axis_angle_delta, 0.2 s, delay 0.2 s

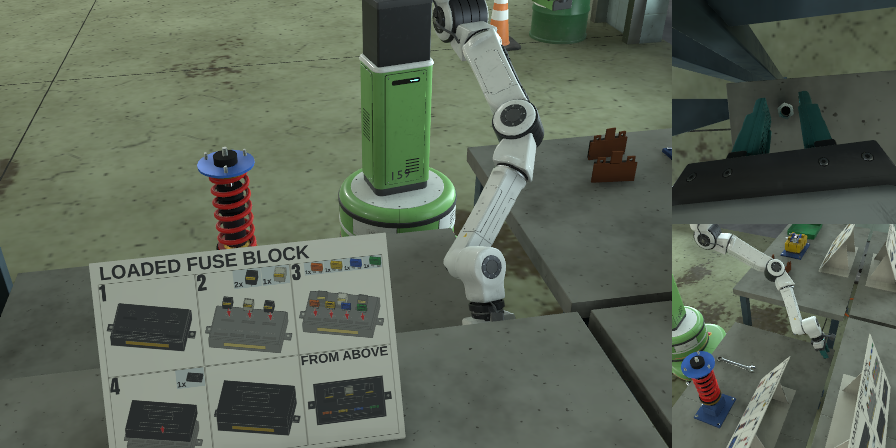R 1007 -217 43, 47 -3 -88, -7 -100 -1, 33. Base. Camera 1956 -812 1079, -82 24 -53, 30 95 -4

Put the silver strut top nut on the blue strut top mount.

position: 0.2 0.0 -2.2; rotation: -0.13 -0.99 -0.01 0.1
base: 0.0 0.0 0.0
